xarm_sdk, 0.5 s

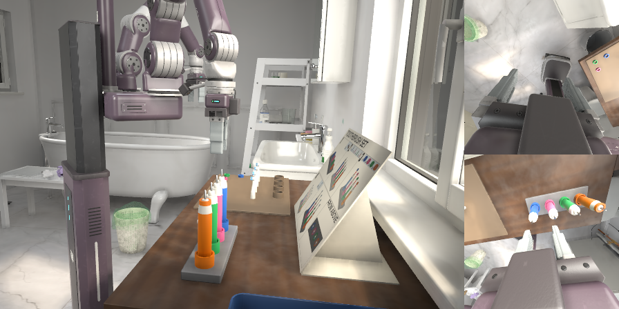R 50 -529 237, -1 0 -100, -68 -74 0, 43. L 424 281 318, 0 0 -100, 0 -100 0, 94. Base. Camera -372 -1203 370, 56 81 -19, 83 -56 3
right.set_servo_cartesian([50.4, -529.4, 237.1, 179.9, 0.4, -42.6])
right.set_gripper_position(385)
left.set_servo_cartesian([423.6, 281.4, 318.3, -179.9, 0.1, 0.0])
left.set_gripper_position(850)
base.move(0.0, 0.0, 0.0)

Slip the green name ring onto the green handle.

right.set_servo_cartesian([131.1, -433.9, 220.2, 180.4, 0.4, -42.6])
left.set_servo_cartesian([423.7, 281.6, 318.3, -180.0, 0.1, 0.0])
base.move(0.0, 0.1, 0.0)
